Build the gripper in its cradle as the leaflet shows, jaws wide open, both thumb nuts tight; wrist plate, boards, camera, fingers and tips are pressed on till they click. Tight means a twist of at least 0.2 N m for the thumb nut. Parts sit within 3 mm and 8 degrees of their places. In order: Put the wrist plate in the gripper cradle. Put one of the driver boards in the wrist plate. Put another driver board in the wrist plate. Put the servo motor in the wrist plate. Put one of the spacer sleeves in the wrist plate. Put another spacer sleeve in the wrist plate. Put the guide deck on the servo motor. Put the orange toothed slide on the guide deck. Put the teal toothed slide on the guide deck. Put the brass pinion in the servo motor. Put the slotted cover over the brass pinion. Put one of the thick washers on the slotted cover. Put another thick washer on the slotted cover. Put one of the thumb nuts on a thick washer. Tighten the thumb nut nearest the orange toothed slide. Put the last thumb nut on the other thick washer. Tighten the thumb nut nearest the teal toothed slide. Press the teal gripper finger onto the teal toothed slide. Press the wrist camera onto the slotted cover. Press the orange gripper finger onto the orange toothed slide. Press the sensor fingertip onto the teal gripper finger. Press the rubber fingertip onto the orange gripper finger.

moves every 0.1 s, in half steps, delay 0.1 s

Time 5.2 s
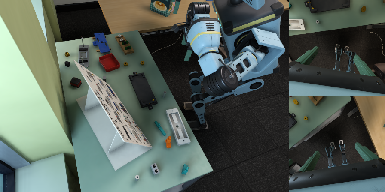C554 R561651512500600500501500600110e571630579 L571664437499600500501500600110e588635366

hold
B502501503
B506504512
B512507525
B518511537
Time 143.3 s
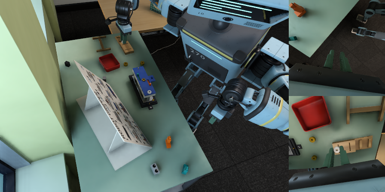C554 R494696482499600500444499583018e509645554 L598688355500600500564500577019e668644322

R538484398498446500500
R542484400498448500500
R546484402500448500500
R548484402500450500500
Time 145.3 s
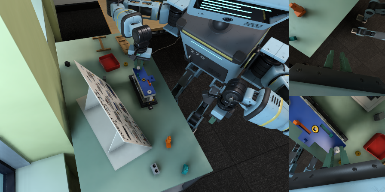C554 R515697435499600499401500517018e480650503 L598688355500600500564500577019e668644322

hold
hold
R500502500500500498515
R500502500500500498512
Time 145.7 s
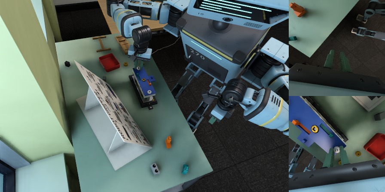C554 R515697435500600499401500517026e480651503 L598689355500600500564500577019e668644322

R500500500500500500500
R500500500
R500488498
R500466498
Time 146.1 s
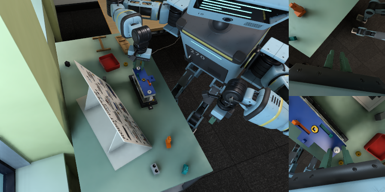C554 R515697435500600499401500517030e480650503 L598689355500600500564500577019e668644322

R502440490
R506420476
R508418468502498500500e496458450
R508434472
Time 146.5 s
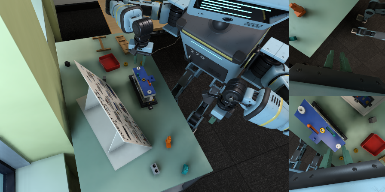C554 R516683432500600499401500517030e480646499 L598688355500600500564500577019e668644322

R506460482
R502484492
hold
hold
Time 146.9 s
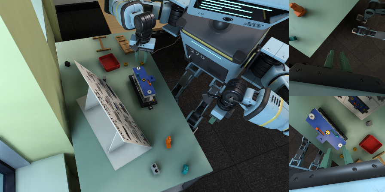C554 R516676428500600500401500516030e479641492 L598689355500600500564500577019e668644322

hold
B499500496
B495501484
B491503467
B487505452
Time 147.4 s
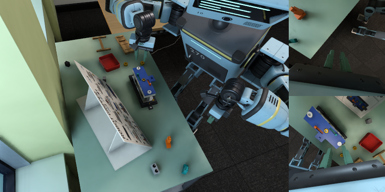C554 R516676434500600500402500521030e483641500 L595689357500600500568500573019e663644321

B483506441
B481506434
B481506432
B483506437
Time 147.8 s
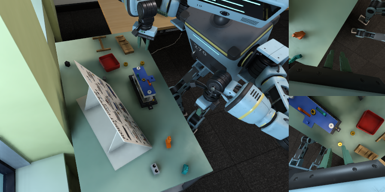C554 R520676455500600500407500537030e495641522 L584688366500600500579500561019e648644319

B485505446
B489504459
B493503475
hold
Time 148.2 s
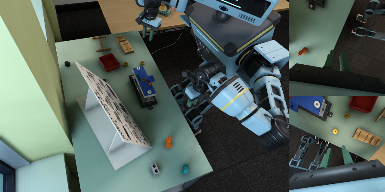C554 R526676474500600500414500550030e513641545 L576688376500600500587500549019e630644320

hold
hold
hold
hold
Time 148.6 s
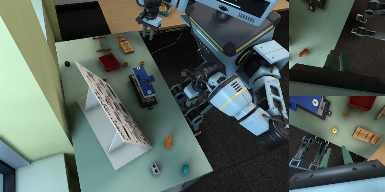C554 R526676474500600500414500551030e515641547 L576689376500600500588500548019e629644320

hold
hold
R496522492500500500513 L498492482500482500517
R494548484500502500500 L496484462500464500500
R490574476 L494488444500444500500
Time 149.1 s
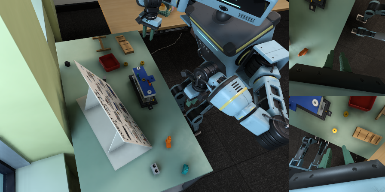C554 R526678473500600500414500551039e514642547 L576688374500600500585500553023e630644320

R488590474500502500500 L492496432500432500500
R488598472e494542484 L492502424500426500500
R488596474500502502500 L494504424500424500500
R490578480 L494506424500424500500e536496498
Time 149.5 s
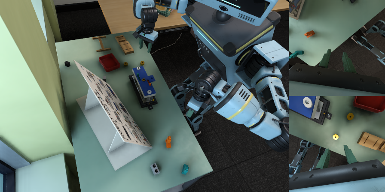C554 R523699467500600500415500552043e513653542 L574687358500600500545500589036e641645318

R494556486500502500500 L492508424498426500500
R498528494 L492510424498426500500
R500510500 L492514424500426500500
R500500500 L492512426500426502500
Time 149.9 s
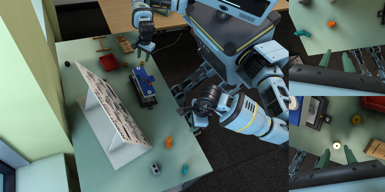C554 R522709465500600501415500553043e512656540 L572688344500600500497500600036e645645318

L494514424498426500500
L492516424498426500500
L492518424500426500500
L492518426500426502500e504502500
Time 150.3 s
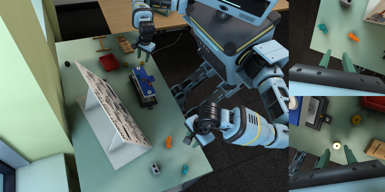C554 R522709465500600501415500553043e512656540 L570692325500600500438500579036e647647318

L494520428500428502500e500500500
L494522440498440500500e496504500
L496522458498458500500e494506500
L496514478500478500500e496502500
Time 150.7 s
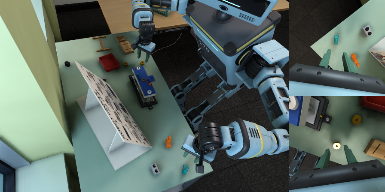C554 R522709465500600501415500553043e512656540 L569696312499600500410499544036e647647318

hold
hold
hold
R500522500
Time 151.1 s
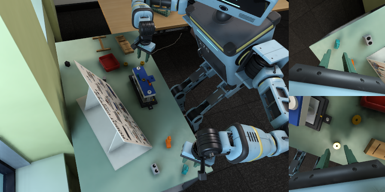C554 R522709465500600501415500553043e512656540 L569697310499600500406499535036e646647318

R500542500
R500544500
R498532500
R500516500
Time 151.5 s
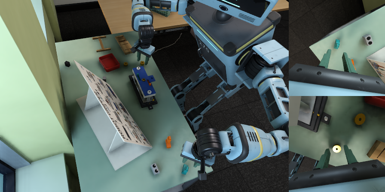C554 R522715465500600501415500553043e513660541 L569697310499600500406499535036e646647318

hold
R500500500
R500500500500500500472
hold
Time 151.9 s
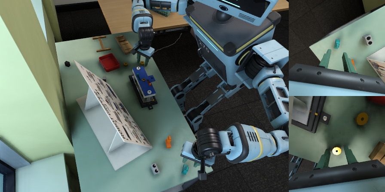C554 R522717465500600501415500553043e513661541 L569697310499600500406499535036e646647318

R500500500
hold
R500498500
R500486500
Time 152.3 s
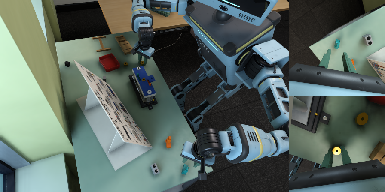C554 R522717465500600501415500553024e513661541 L569697310499600500406499535036e646647318

R500470500
R500452500
R500444500
R500446500
